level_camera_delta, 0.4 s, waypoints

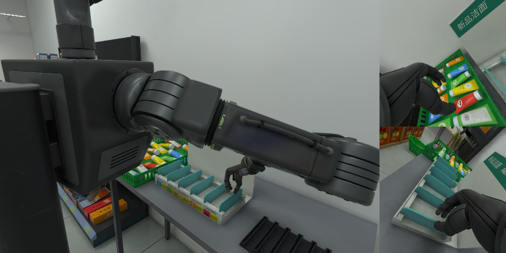R 161 431 659, -3 100 0, -57 -1 82, 12, tips 12 26 104, 21 50 106, 6 52 105, -8 36 48, -18 35 44. L -210 315 922, 9 98 15, -52 17 -84, 47, tips 13 -10 105, 20 -68 106, 5 -69 105, -9 -33 56, -18 -32 50. Base. Camera 535, 0 28 96, 100 -1 0

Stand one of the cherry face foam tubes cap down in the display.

R512448485500537499520t500490500i499512499m499509500r500499507l500499504 L500501500500500500491t499498500i500501500m500502500r500499500l501499500 B500500500
